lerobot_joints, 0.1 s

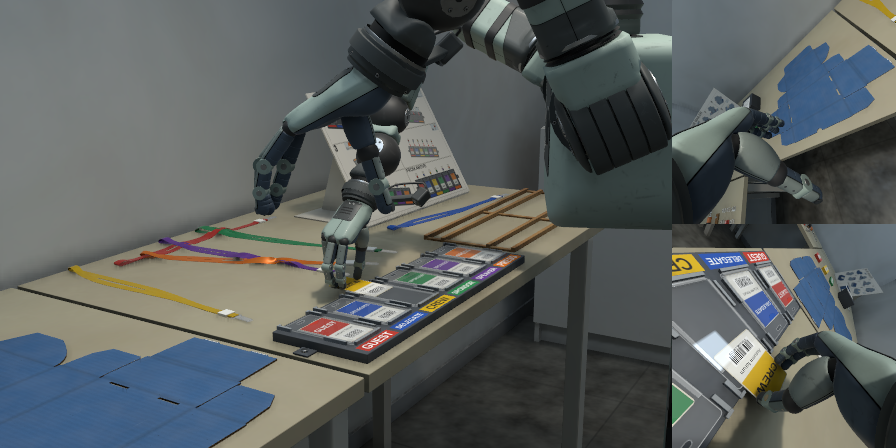R joints 125 23 21 123 -5 8 -78, 418 -80 30, 6 -1 -100, 39 92 1, 39, tips 12 9 105, 20 60 105, 5 62 106, -8 36 47. L joints 155 2 -86 120 -71 -21 -35, 327 457 270, 0 0 -100, -100 0 0, 81, tips 13 10 103, 18 -89 104, 3 -90 105, -11 -90 102. Torso joints 663. Base. Camera 173 1155 427, 20 -95 -24, -98 -20 -2
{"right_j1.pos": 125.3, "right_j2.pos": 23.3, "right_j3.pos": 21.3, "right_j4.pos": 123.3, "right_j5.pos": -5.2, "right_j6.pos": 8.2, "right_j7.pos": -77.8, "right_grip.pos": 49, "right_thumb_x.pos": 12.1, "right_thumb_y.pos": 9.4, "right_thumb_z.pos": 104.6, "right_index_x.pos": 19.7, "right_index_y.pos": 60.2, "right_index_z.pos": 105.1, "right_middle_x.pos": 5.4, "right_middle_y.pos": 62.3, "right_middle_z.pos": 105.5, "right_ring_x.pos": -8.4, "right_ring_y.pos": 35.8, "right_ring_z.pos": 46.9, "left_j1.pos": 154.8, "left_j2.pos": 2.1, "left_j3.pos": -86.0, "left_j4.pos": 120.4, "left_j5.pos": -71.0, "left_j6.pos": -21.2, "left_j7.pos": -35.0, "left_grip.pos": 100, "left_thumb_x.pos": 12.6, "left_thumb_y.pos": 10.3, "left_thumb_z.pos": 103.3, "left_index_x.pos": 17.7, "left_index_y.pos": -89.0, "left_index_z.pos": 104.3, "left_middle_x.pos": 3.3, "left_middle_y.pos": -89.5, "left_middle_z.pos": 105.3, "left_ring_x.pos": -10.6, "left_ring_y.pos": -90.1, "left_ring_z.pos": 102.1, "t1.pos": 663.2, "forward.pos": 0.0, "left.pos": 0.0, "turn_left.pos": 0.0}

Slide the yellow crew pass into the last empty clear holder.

{"right_j1.pos": 125.2, "right_j2.pos": 23.2, "right_j3.pos": 21.3, "right_j4.pos": 123.7, "right_j5.pos": -5.2, "right_j6.pos": 8.7, "right_j7.pos": -77.8, "right_grip.pos": 31, "right_thumb_x.pos": 13.2, "right_thumb_y.pos": 21.3, "right_thumb_z.pos": 103.7, "right_index_x.pos": 19.4, "right_index_y.pos": 57.3, "right_index_z.pos": 104.6, "right_middle_x.pos": 5.2, "right_middle_y.pos": 55.7, "right_middle_z.pos": 103.8, "right_ring_x.pos": -8.3, "right_ring_y.pos": 35.8, "right_ring_z.pos": 46.8, "left_j1.pos": 154.8, "left_j2.pos": 2.1, "left_j3.pos": -85.9, "left_j4.pos": 120.4, "left_j5.pos": -71.0, "left_j6.pos": -21.2, "left_j7.pos": -35.0, "left_grip.pos": 100, "left_thumb_x.pos": 12.6, "left_thumb_y.pos": 10.3, "left_thumb_z.pos": 103.3, "left_index_x.pos": 17.7, "left_index_y.pos": -89.0, "left_index_z.pos": 104.3, "left_middle_x.pos": 3.3, "left_middle_y.pos": -89.5, "left_middle_z.pos": 105.3, "left_ring_x.pos": -10.6, "left_ring_y.pos": -90.1, "left_ring_z.pos": 102.1, "t1.pos": 663.3, "forward.pos": 0.2, "left.pos": 0.1, "turn_left.pos": 0.0}
